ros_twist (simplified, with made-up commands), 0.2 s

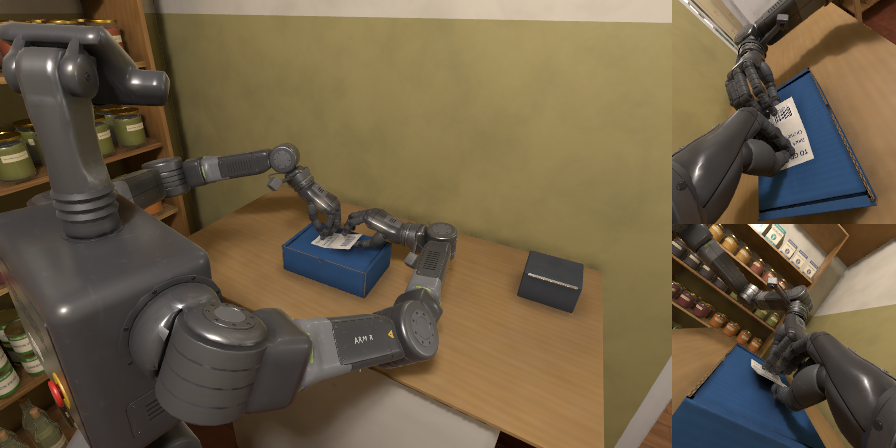R 551 9 966, -16 75 -64, -13 63 77, 22, tips 15 28 124, 22 66 126, 5 64 125, -12 62 121, -28 66 110. L 531 89 952, 1 0 -100, -38 93 -1, 0, tips 13 -46 122, 22 -47 124, 4 -50 124, -12 -51 122, -28 -53 109. Base. Camera -101 -500 1469, 66 57 -49, 66 -75 1

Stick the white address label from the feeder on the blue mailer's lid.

right_twist: {linear: {x: 0.001, y: 0.002, z: 0.000}, angular: {x: 0.00, y: 0.00, z: 0.00}}
right_gripper: {position: 0.039}
right_thumb: {thumb_x: -0.001, thumb_y: -0.023, thumb_z: -0.002}
right_index: {index_x: 0.000, index_y: 0.000, index_z: 0.000}
right_middle: {middle_x: 0.000, middle_y: 0.005, middle_z: 0.002}
right_ring: {ring_x: 0.000, ring_y: 0.019, ring_z: -0.001}
right_little: {little_x: 0.001, little_y: 0.007, little_z: 0.001}
left_twist: {linear: {x: 0.000, y: 0.000, z: 0.000}, angular: {x: 0.00, y: 0.00, z: 0.00}}
left_gripper: {position: 0.000}
left_thumb: {thumb_x: -0.012, thumb_y: 0.076, thumb_z: 0.033}
left_index: {index_x: 0.011, index_y: -0.044, index_z: 0.019}
left_middle: {middle_x: -0.004, middle_y: -0.022, middle_z: 0.013}
left_ring: {ring_x: 0.000, ring_y: 0.000, ring_z: 0.000}
left_little: {little_x: 0.000, little_y: 0.000, little_z: 0.000}
cmd_vel: {linear: {x: 0.000, y: 0.000}, angular: {z: 0.00}}
